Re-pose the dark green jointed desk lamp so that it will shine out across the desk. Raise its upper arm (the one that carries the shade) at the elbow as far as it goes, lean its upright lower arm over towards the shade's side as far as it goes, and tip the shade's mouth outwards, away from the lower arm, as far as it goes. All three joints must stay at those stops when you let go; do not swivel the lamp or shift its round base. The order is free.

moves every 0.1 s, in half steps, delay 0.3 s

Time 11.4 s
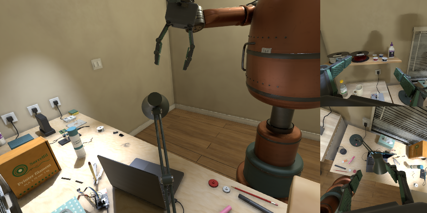C524 R505527391470592476405473517085e542495487 L630498287432507427431529567138e632418333

R500498500
hold
hold
R502498504
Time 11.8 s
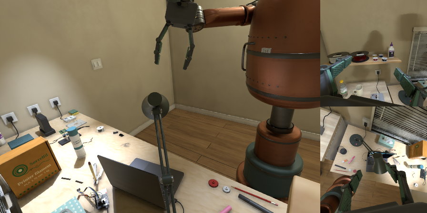C524 R505527391470592476405474517085e542495487 L630498288432507427431529567138e632418333

hold
hold
R500500500
hold
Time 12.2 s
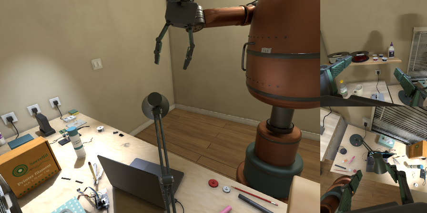C524 R505527391470592476405474517085e542495487 L630498288432507427431529567138e632418333

hold
hold
hold
hold
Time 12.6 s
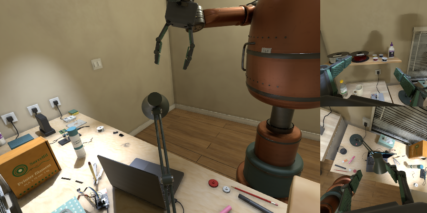C524 R505527391470592476405474517085e542495487 L630498288432507427431529567138e632418333

hold
hold
hold
hold
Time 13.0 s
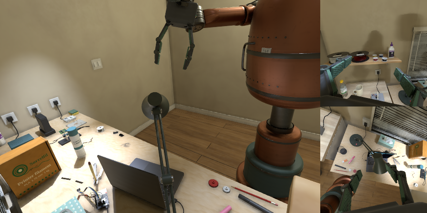C524 R505527391470592476405474517085e542495487 L630498288432507427431529567138e632418333

hold
hold
hold
hold
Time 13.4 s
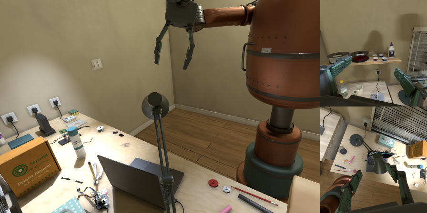C524 R505527391470592476405474517085e542495487 L630498288432507427431529567138e632418333

done
